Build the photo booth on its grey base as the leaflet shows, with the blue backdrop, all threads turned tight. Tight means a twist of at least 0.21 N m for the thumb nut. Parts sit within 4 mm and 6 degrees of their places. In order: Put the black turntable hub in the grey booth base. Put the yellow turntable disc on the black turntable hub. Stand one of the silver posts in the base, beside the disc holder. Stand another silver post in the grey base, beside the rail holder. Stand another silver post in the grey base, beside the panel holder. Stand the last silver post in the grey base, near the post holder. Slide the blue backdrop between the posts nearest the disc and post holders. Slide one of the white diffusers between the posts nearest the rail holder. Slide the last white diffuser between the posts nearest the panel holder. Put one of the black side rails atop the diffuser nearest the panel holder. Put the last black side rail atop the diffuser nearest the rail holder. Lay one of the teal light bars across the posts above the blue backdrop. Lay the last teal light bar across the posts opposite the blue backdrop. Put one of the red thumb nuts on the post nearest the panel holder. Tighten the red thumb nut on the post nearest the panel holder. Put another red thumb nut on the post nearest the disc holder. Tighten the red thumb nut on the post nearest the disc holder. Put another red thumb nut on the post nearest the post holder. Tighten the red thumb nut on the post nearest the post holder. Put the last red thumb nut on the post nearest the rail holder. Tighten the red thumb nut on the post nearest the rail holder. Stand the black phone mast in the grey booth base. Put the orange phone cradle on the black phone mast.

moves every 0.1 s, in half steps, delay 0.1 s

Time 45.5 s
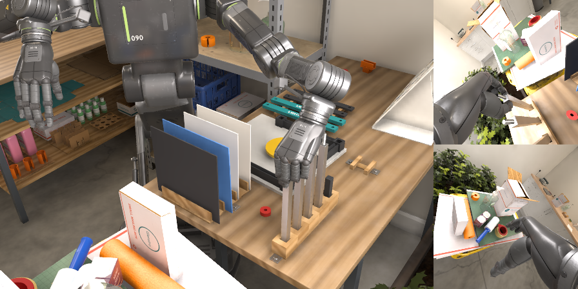C534 R406617467500600500506500400096t515488623i521606624m504606625r487607622l472604602e340596530 L532653442501600500566500575002t515467624i516442625m506456572r490460564l479461557e533620531

Lm500500497r500500497l501499498
Lm500500497r500500497l500500498
L499484504
L499462504m500500497r500499497l500500498
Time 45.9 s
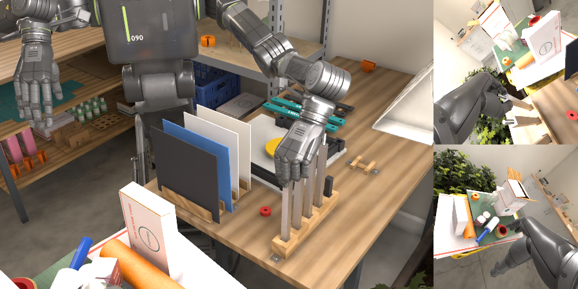C534 R406617467500600500506500400096t515488623i521606624m504606625r487607622l472604602e340596530 L532653442500600500566500575002t515466624i516442625m507456568r490460560l479460555e533620531

L497440504
L495430505m500500497r500499498l500499498
L483430510
L463430519500498500500m500499498r500499499
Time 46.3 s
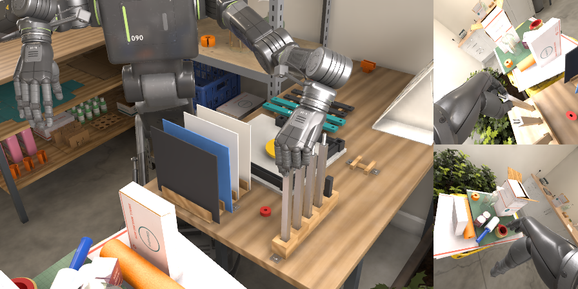C534 R406617467500600500506500400096t515488623i521606624m504606625r487607622l472604602e340596530 L531644442500600500566500576002t515466624i516441625m507456565r490459558l479460553e533616531

L442434529500494500500
L427438537500492500500m500499499r500499499l500499499
L420444540502492500500
L422448540502492502500
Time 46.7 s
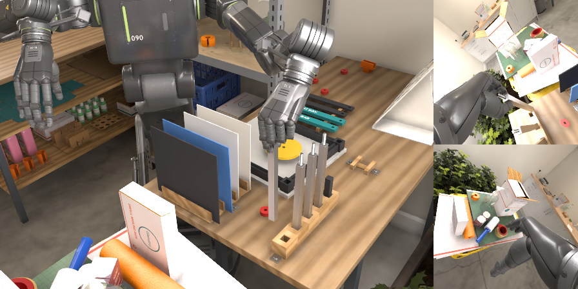C534 R406617467500600500506500400096t515488623i521606624m504606625r487607622l472604602e340596530 L522632446501600499563500578003t515466624i516441625m507455563r490458557l478459552e533619531

L435456532502494502500r499498499
L450466526500496500500
L470478516500498500500
L487488508
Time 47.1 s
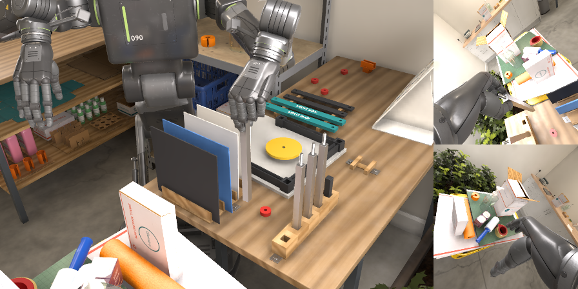C534 R405617467500600500506500400096t515488623i521606624m504606625r487607622l472604602e340596530 L508623452501600500560500580003t515466624i516441625m507455563r490457556l478458551e531622531

hold
hold
hold
hold
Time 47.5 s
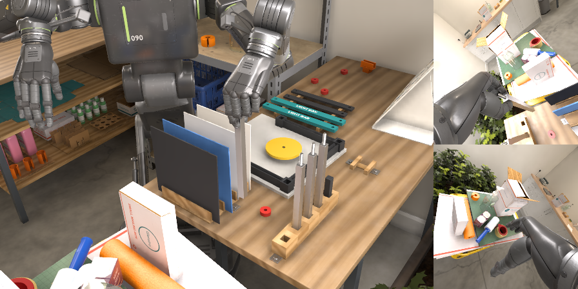C534 R406617467500600500506500400096t515488623i521606624m504606625r487607622l472604602e340596530 L507622453500600500559500581003t515466624i516441625m507455563r490457556l478458551e530622531

B500500506
B500500516
B500500528
B500500539
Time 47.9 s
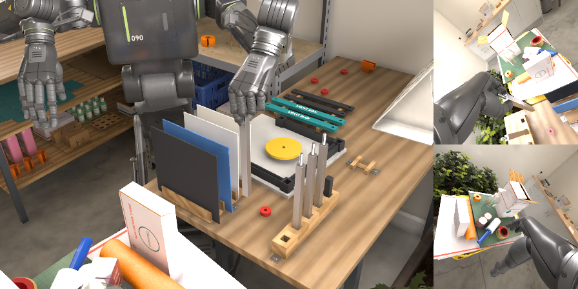C534 R409617466500600500509500400096t515488623i521606624m504606625r487607622l472604602e341596528 L511622455500600500557500582003t515466624i516441625m507455563r490457556l478458551e531622532

B500500550
L501498504 B500500559
B500500566
B500500573
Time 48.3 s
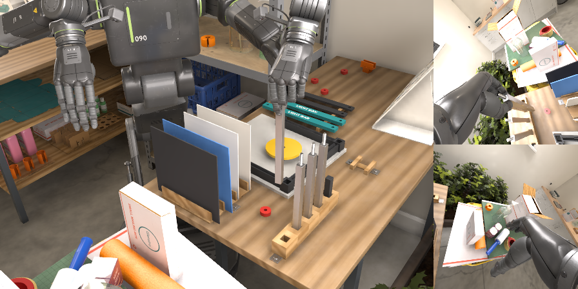C534 R431617462500600500524500403096t515488623i521606624m504606625r487607622l472604602e353596515 L533622467500600500544500590003t515466624i516441625m507455563r490457556l478458551e540622545

B500500578
Lt504475490 B500500581
B500500582
B500500580
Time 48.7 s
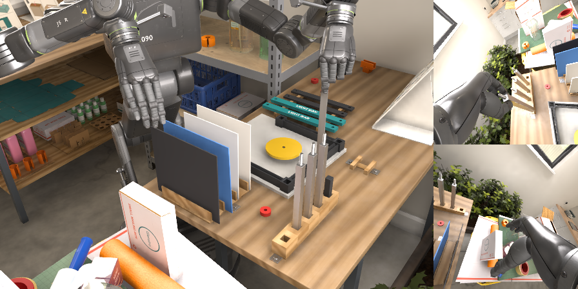C534 R463617463500600500546500411096t515488623i521606624m504606625r487607622l472604602e375596497 L561622491500600500522500598003t515466624i516441625m507455563r490457556l478458551e551622568

B500500578
B500500574
B500500568
B500500560
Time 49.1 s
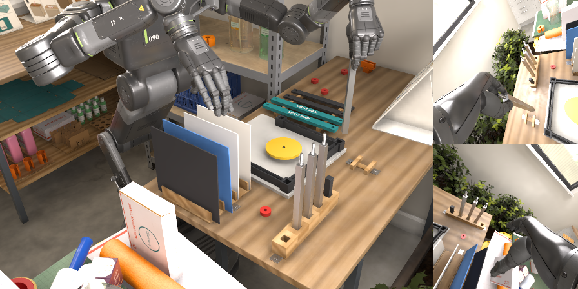C534 R494617471500600500564500423096t515488623i521606624m504606625r487607622l472604602e401596485 L584622521500600500500500600003t516466624i516442625m507455563r490457556l478458551e556622594

B500501551
B500501542
B500500531
B500499519
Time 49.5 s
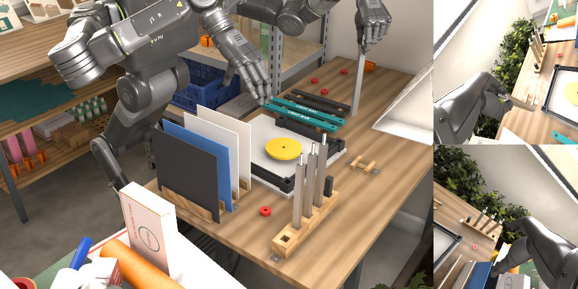C534 R513617480500600500574500433096t515488623i521606624m504606625r487607622l472604602e420596480 L594622542500600500486500599003t516466624i516442625m507455563r490457556l478458551e557622612

hold
hold
hold
hold
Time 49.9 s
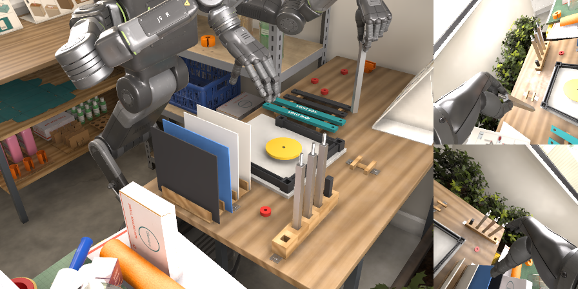C534 R515617481500600500576500435096t515488623i521606624m504606625r487607622l472604602e424596479 L595622545500600500484500599003t516466624i516442625m507455563r490457556l478458551e556622616

hold
L498484502500508500500
L498472502500518500500
L496462501500530500500
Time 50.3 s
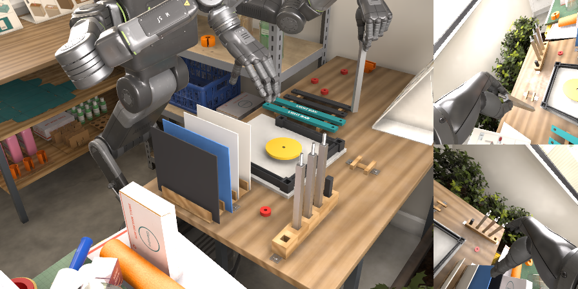C534 R515617482500600500576500435096t515488623i521606624m504606625r487607622l472604602e424596479 L595620545500600500487500599003t516466624i516442625m507455563r490457556l478458551e556621615

L494464501500536500500
L492478499498538500500
L488498496500538500500
L484520496500538500500
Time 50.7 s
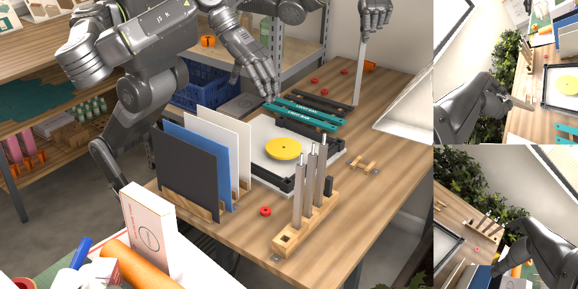C534 R515617482500600500576500435096t515488623i521606624m504606625r487607622l472604602e424596479 L594616544500600500511500599003t516466624i516442625m507455563r490457556l478458551e557613612

L481534493500538500500
L479546493500538500500
L479548493500536500500
L476548495500538500500
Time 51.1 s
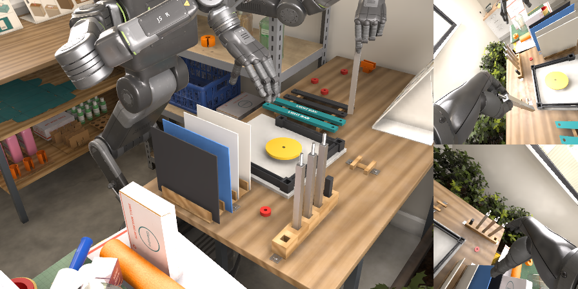C534 R515617482500600500576500435096t515488623i521606624m504606625r487607622l472604602e424596479 L591623543500600500536500593003t516466624i516442625m507455563r490457556l478458551e556613610

L476548495500538500500
L477548493500538500500
L481544493500536500500
L484536496500530500500
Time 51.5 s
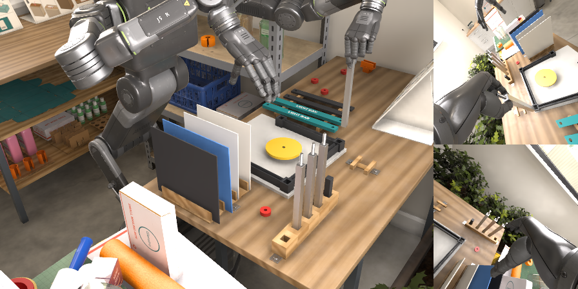C534 R515617482500600500576500435096t515488623i521606624m504606625r487607622l472604602e424596479 L587633541500600500559500581003t516466624i516442625m507455563r490457556l478458551e554615608

L488530498500522500500
L492530499498514500500
L494530501
L496520501
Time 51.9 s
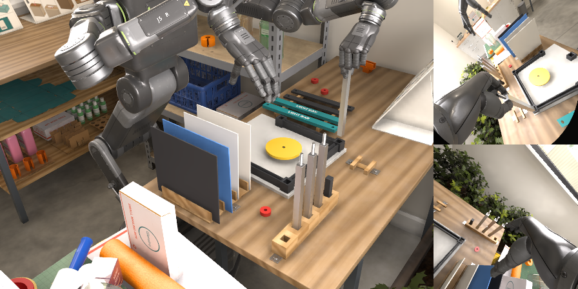C534 R515617481500600500576500435096t515488623i521606624m504606625r487607622l472604602e424596479 L585640540500600500570500572003t516466624i516442625m507455563r490457556l478458551e553616605

hold
hold
hold
hold
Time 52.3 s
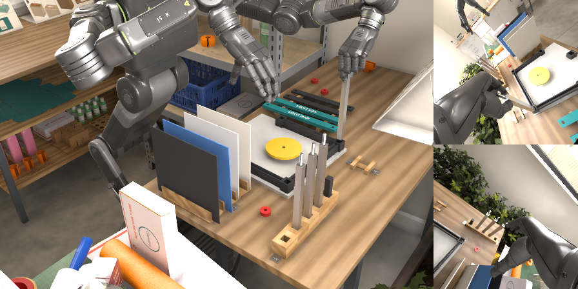C534 R515617482500600500576500435096t515488623i521606624m504606625r487607622l472604602e424596479 L585642540500600499570500572003t516466624i516442625m507455563r490457556l478458551e553618606

hold
L499496504
hold
hold
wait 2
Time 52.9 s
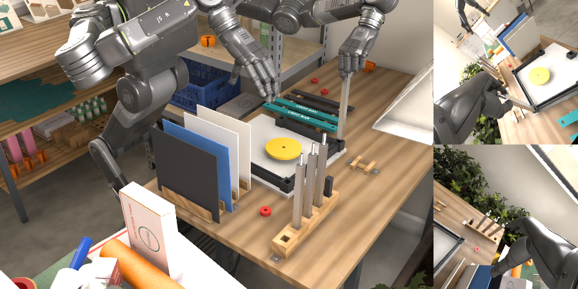C534 R515617481500600500576500435096t515488623i521606624m504606625r487607622l472604602e424596479 L585642540500600499570500572003t516466624i516442625m507455563r490457556l478458551e553618606

L498500502500496500500
L498502502500492502500
L497506504
L497508504
L497510504
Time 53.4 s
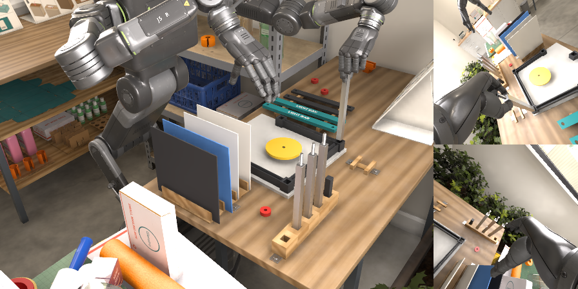C534 R515617481500600500576500435096t515488623i521606624m504606625r487607622l472604602e424596479 L585642540499600499567501574003t516466624i516442625m507455563r490457556l478458551e553619606

L498510502
L498510502
L498510502
L498510502
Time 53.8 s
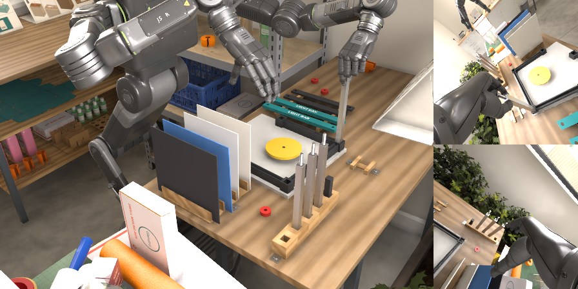C534 R515617481500600500576500435096t515488623i521606624m504606625r487607622l472604602e424596479 L585645540499600499567501574003t516466624i516442625m507455563r490457556l478458551e552621607

L500510502
L499510504
L497510504
L497510504
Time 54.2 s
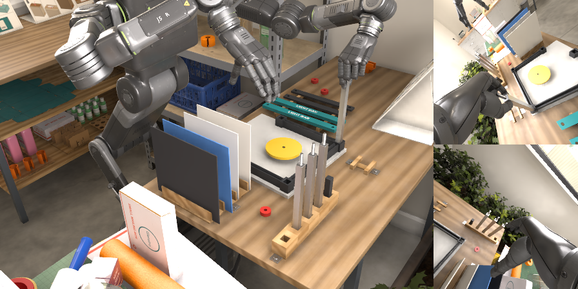C534 R515617482500600500576500435096t515488623i521606624m504606625r487607622l472604602e424596479 L585647540499600499567501574003t516466624i516442625m507455563r490457556l478458551e552622607

L498510502
L500510502
L498510502
L498510502
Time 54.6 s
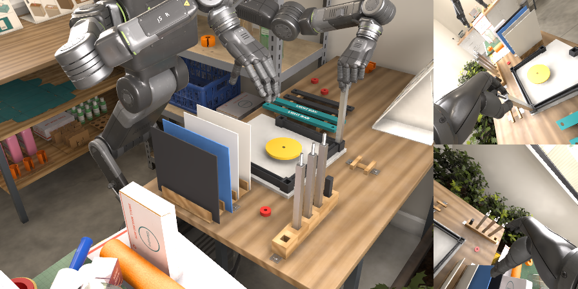C534 R515617482500600500576500435096t515488623i521606624m504606625r487607622l472604602e424596479 L585650540499600499567501574003t516466624i516442625m507455563r490457556l478458551e552624607

L498510502
L500508502
hold
hold
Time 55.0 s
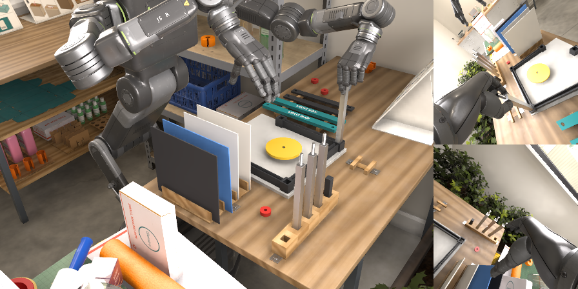C534 R515617482500600500576500435096t515488623i521606624m504606625r487607622l472604602e424596479 L585652540499600499567501574003t516466624i516442625m507455563r490457556l478458551e552624607

hold
L500498502500500500500
hold
hold
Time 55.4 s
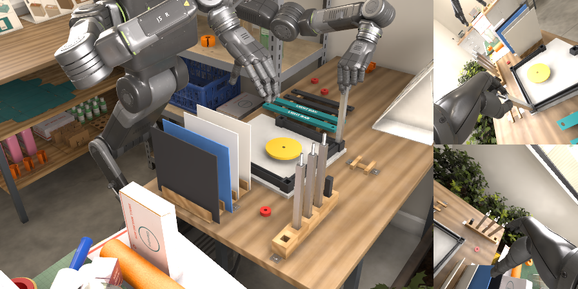C534 R515617481500600500576500435096t515488623i521606624m504606625r487607622l472604602e424596479 L585651540499600499567501574003t516466624i516442625m507455563r490457556l478458551e552624607

hold
L498496502
hold
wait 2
L497498504t503479492i504521491
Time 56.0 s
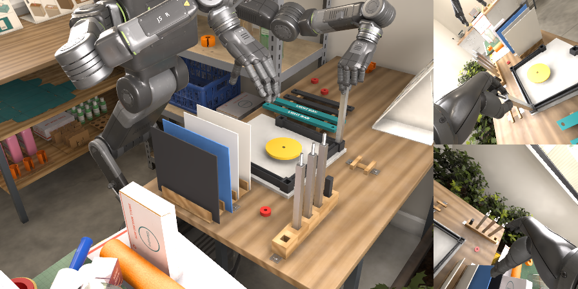C534 R515617481500600500576500435096t515488623i521606624m504606625r487607622l472604602e424596479 L585651540499600499567501574003t516466624i516442625m507455563r490457556l478458551e552624607

Lt501492498i501508497
Lt500501500i499500500
L500498502t500501500i498499500
Lt500501500i499499500
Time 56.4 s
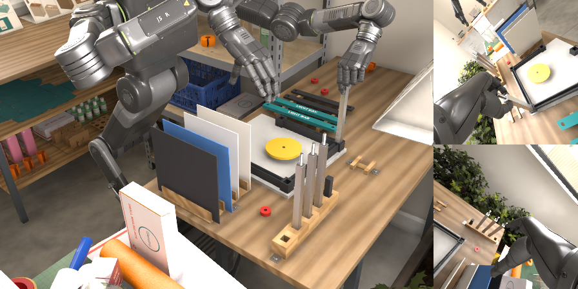C534 R515617482500600500576500435096t515488623i521606624m504606625r487607622l472604602e424596479 L585651540499600499567501574005t515468624i516440625m507455563r490457556l478458551e552624607

Lt500502500i499498500
Lt500505500i499495500m500500501r500501501l500500501
Lt500506500i500493500m500502504r500502504l500502504
Lt500504500i500495500m500503505r500501503l500501503
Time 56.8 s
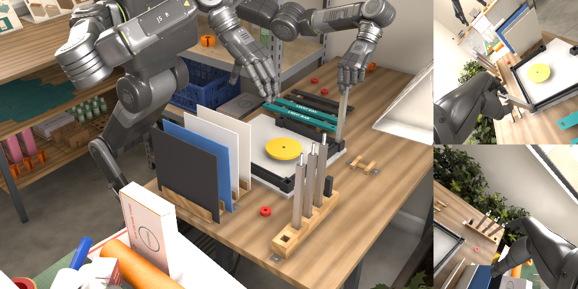C534 R515617481500600500576500435096t515488623i521606624m504606625r487607622l472604602e424596479 L585651540499600499567501574011t515472624i515436625m507455564r490457556l478458551e552624607

Lm500500505r500502506l501502505
Lm500500504r500501504l501500503
Lr500500504l500499503
Lm499500502r500500502l500500502
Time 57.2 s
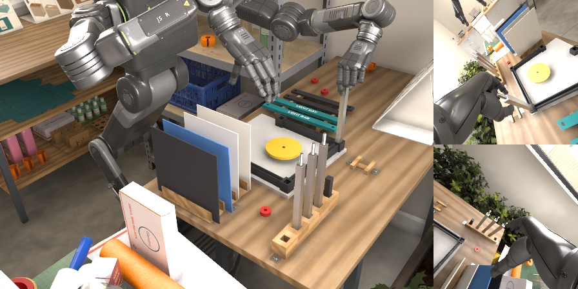C534 R515617482500600500576500435096t515488623i521606624m504606625r487607622l472604602e424596479 L585651540499600499567501574015t515474624i515432626m507457570r490459562l478460557e552624607

Lm499500502r500500502
Lm500500502r500500502
Lm500500502r500500502l501500501
Rm500499500 Lm500500502l501500501
Ri498500500m500488501r500493501l500499501
Ri496500500m500457488r500467498l502482507
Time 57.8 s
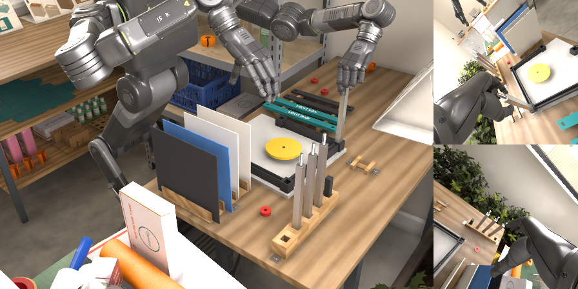C534 R515617482500600500576500435096t515488623i521606624m504606625r487607622l472604602e424596479 L585651540499600499567501574015t515474624i515432626m506457573r490459566l479460559e552624607

Ri495500500m501442464r502439474l505451500 Lm500499501
Rm502458455r502447453l507438474
Ri498500500m502482467r504472453l505459454
Rm501496486r502494474l503486460
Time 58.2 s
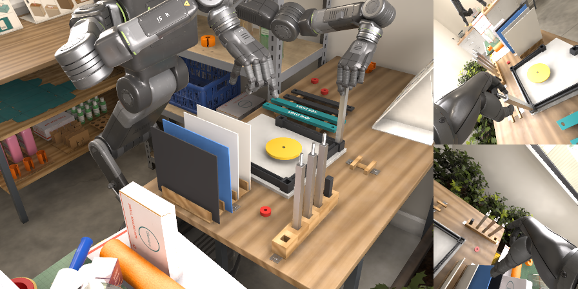C534 R515617482500600500576500435073t515488623i516604624m505548592r489546596l476553601e424596479 L585651540499600499567501574015t515474624i515432626m506457574r490459566l479460559e552624607

Rm500498493r500499492l500500481
Rr500500495l500501494
R505502495t500505501i500495501m500500497 L497490504t500502500i500498500
R517510480t500510502i500490502r500500497 L497472504
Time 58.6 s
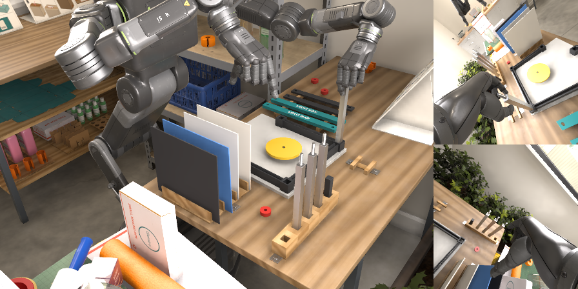C534 R515617482500600500576500435072t515488623i515606624m506543575r490540569l478539561e424596479 L585651540499600499567501574015t515474624i515432626m506456574r490459566l479460559e552624607

R531520462t500512501i500488501 L497452504
R546528446t500513500i500487500 L498438502502500500500
R553534434t500510500i500489500 L498432502
R558536431t500511500i500488500 L498428502
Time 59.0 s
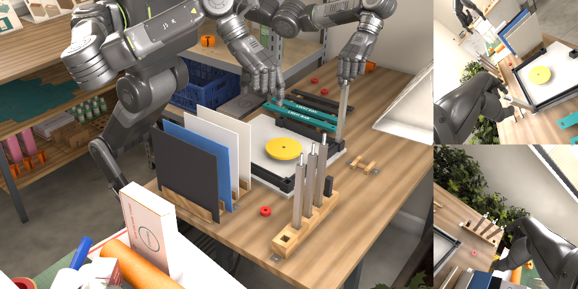C534 R521621475500600500576500435051t515501625i515591625m506544574r490540566l478539560e428598480 L585644540499600499567501574018t515476624i515430626m506456575r490459566l479460559e553620606

R558538429t500512500i500488500 L498434502
R558536429498502500500t500511500i500488500 L498442502
R551536436t500509500i500495500e554506521 L497460504
R546538446t500508500i500495500 L497478504
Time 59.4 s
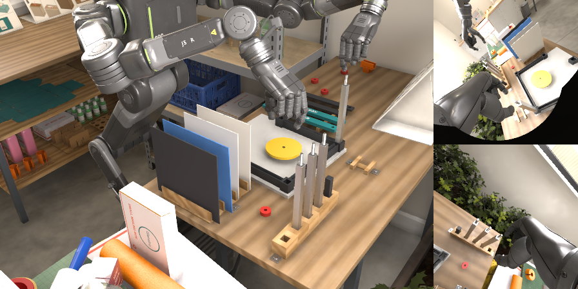C534 R532628460499600501576501435029t515515625i515576625m506544574r490540566l478539560e438601482 L585631540499600500567501574018t515476624i515430626m506456575r490459566l479460559e553611604

R534538460t500504499i500492499m500500499r500500499l501500499
R519536478t500499500i500498500m501500500l501500500
R505526493t500503499i500497499m500500501
R500514500t501515497i501488497m500500498r500501498l500500498
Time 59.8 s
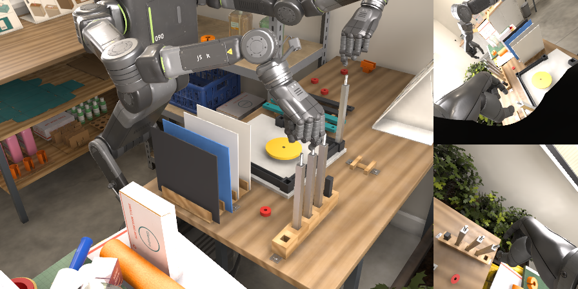C534 R540636451499600500575501434020t515522624i516569625m506543574r490540566l479539559e446603486 L585629540499600500567501574018t515476624i515430626m506456575r490459566l479460559e553610604

Rt500501500i499500500m499500500r500500501l500499500
Rt499497501i499504501r500500501
Rm500500501l500500501
L498498502
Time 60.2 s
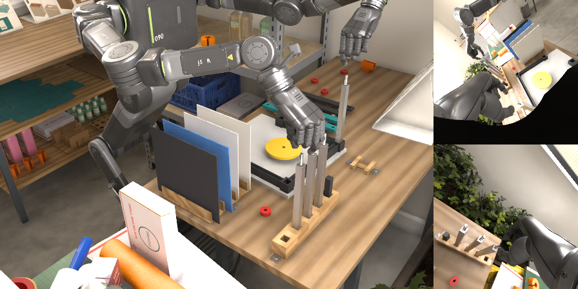C534 R540638451500600500575500434015t515526624i515567625m506543574r490540566l479539559e446604486 L585629540499600500567501574018t515476624i515430626m506456575r490459566l479460559e553610604

Rt500499500
Ri500501500
hold
R498504502
R498518502
R496530501
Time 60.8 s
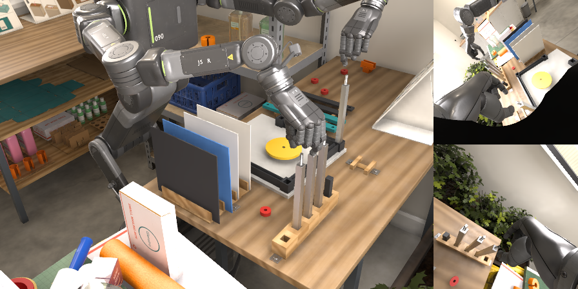C534 R540639451500600500575500434019t515523624i515570625m506543574r490540566l479539560e446604486 L585629540499600500567501574018t515476624i515430626m506456575r490459566l479460559e553610604

R498536502
R498538502
R498538502
R498536502500500498500t500505500i500496500
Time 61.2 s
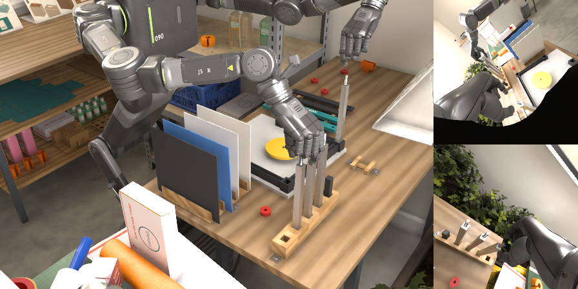C534 R540646451500600500575500434019t515523624i515570625m506543574r490540566l479539560e445608486 L585629540499600500567501574018t515476624i515430626m506456575r490459566l479460559e553610604

R498532502
R498524502t500505500i500496500
R498514502t500504500i500496500
Rt500504500i500496500
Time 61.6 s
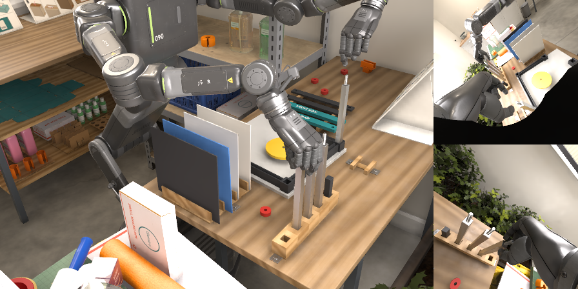C534 R540653451500600500575500434012t515528624i515567625m506543574r490540566l479539560e444611485 L585629540499600500567501574018t515476624i515430626m506456575r490459566l479460559e553610604

Rt500504500i500496500
Rt500504500i500496500
Rt500504500i500495500
Rt500504500i500495500
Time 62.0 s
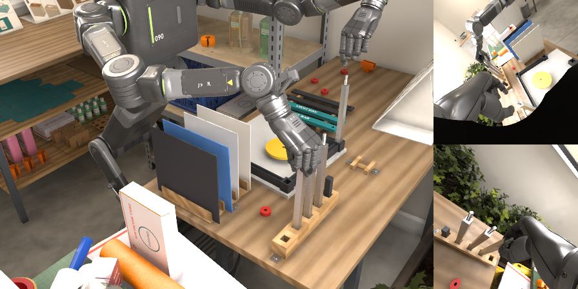C534 R540653451500600500575500434005t515532624i515562625m506543574r490540566l479539560e444612485 L585629540499600500567501574018t515476624i515430626m506456575r490459566l479460559e553610604

Rt501508497i501492497r500500499l500500499
Rt502519493i503482493m500500497r500500497l500500497
Rt503528488i505474488l501500497
Rm500500497r500500497
Ri505474488m500500497r500500497l501501498
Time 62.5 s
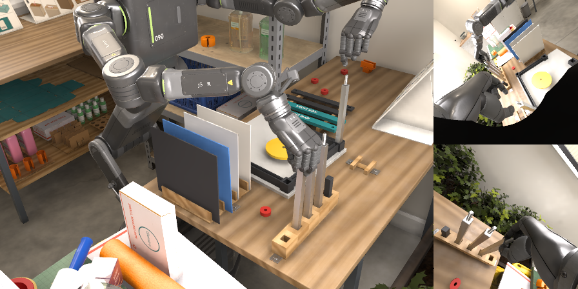C534 R540653451500600500575500434002t515534624i516560625m506544572r490540564l479539557e444612485 L585629540499600500567501574018t515476624i515430626m506456575r490459566l479460559e553610604

Rm500500497r500500497l501500498
Rm500500497r500500497l500500498
Rm500500497r500500497l500500498
R498486502
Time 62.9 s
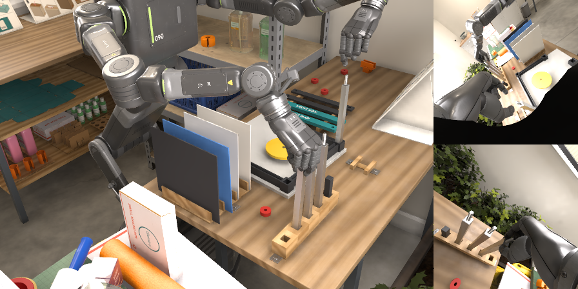C534 R540653451500600500575500434002t515535624i516559625m506544568r490540560l479540555e444612485 L585629540499600500567501574018t515476624i515430626m506456575r490459566l479460559e553610604

R498462502m500500497r500501498l500501498e504478501
R497440504e504468501
R497428508m500500497r499501498e506464501
R495436524500496500500e500472498
